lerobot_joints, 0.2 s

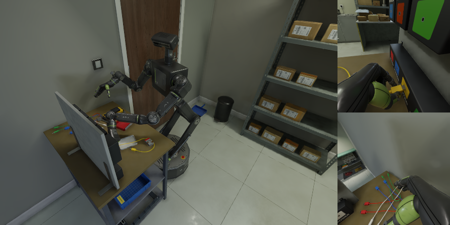R joints 15 31 -3 129 24 -79 82, 511 -231 205, 50 59 -63, 76 -65 -1, 96, tips 15 -12 123, 21 106 124, 4 106 125, -13 107 122, -28 104 102. L joints 52 5 -52 58 -11 -105 149, 634 197 55, 60 20 -78, 28 -96 -2, 3, tips 16 -35 124, 15 -61 125, 7 -45 63, -10 -43 56, -22 -42 51. Torso joints 421. Base. Camera 728 1006 909, -47 -65 -60, -82 57 3
{"right_j1.pos": 15.4, "right_j2.pos": 30.6, "right_j3.pos": -2.7, "right_j4.pos": 129.0, "right_j5.pos": 24.1, "right_j6.pos": -79.0, "right_j7.pos": 81.9, "right_grip.pos": 100, "right_thumb_x.pos": 15.0, "right_thumb_y.pos": -12.1, "right_thumb_z.pos": 123.1, "right_index_x.pos": 21.1, "right_index_y.pos": 105.7, "right_index_z.pos": 124.2, "right_middle_x.pos": 4.0, "right_middle_y.pos": 106.4, "right_middle_z.pos": 125.3, "right_ring_x.pos": -12.5, "right_ring_y.pos": 106.7, "right_ring_z.pos": 121.6, "right_little_x.pos": -28.2, "right_little_y.pos": 104.4, "right_little_z.pos": 102.2, "left_j1.pos": 52.2, "left_j2.pos": 4.8, "left_j3.pos": -52.0, "left_j4.pos": 58.4, "left_j5.pos": -11.2, "left_j6.pos": -104.9, "left_j7.pos": 149.4, "left_grip.pos": 3, "left_thumb_x.pos": 16.2, "left_thumb_y.pos": -34.8, "left_thumb_z.pos": 123.8, "left_index_x.pos": 15.5, "left_index_y.pos": -61.0, "left_index_z.pos": 124.9, "left_middle_x.pos": 6.6, "left_middle_y.pos": -44.8, "left_middle_z.pos": 62.6, "left_ring_x.pos": -10.1, "left_ring_y.pos": -43.1, "left_ring_z.pos": 55.8, "left_little_x.pos": -22.4, "left_little_y.pos": -42.3, "left_little_z.pos": 51.1, "t1.pos": 420.7, "forward.pos": 0.0, "left.pos": 0.0, "turn_left.pos": 0.0}

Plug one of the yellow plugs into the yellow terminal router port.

{"right_j1.pos": 15.5, "right_j2.pos": 30.6, "right_j3.pos": -2.7, "right_j4.pos": 128.9, "right_j5.pos": 24.1, "right_j6.pos": -79.0, "right_j7.pos": 81.8, "right_grip.pos": 100, "right_thumb_x.pos": 14.9, "right_thumb_y.pos": -12.0, "right_thumb_z.pos": 123.1, "right_index_x.pos": 21.1, "right_index_y.pos": 105.6, "right_index_z.pos": 124.3, "right_middle_x.pos": 3.9, "right_middle_y.pos": 106.3, "right_middle_z.pos": 125.3, "right_ring_x.pos": -12.6, "right_ring_y.pos": 106.7, "right_ring_z.pos": 121.6, "right_little_x.pos": -28.2, "right_little_y.pos": 104.3, "right_little_z.pos": 102.2, "left_j1.pos": 52.4, "left_j2.pos": 4.8, "left_j3.pos": -51.9, "left_j4.pos": 57.9, "left_j5.pos": -11.2, "left_j6.pos": -104.5, "left_j7.pos": 149.3, "left_grip.pos": 0, "left_thumb_x.pos": 19.2, "left_thumb_y.pos": -57.8, "left_thumb_z.pos": 114.8, "left_index_x.pos": 19.5, "left_index_y.pos": -37.0, "left_index_z.pos": 115.0, "left_middle_x.pos": 6.5, "left_middle_y.pos": -44.9, "left_middle_z.pos": 62.6, "left_ring_x.pos": -10.2, "left_ring_y.pos": -43.2, "left_ring_z.pos": 55.6, "left_little_x.pos": -22.1, "left_little_y.pos": -42.3, "left_little_z.pos": 51.2, "t1.pos": 420.7, "forward.pos": 0.0, "left.pos": 0.1, "turn_left.pos": 0.0}
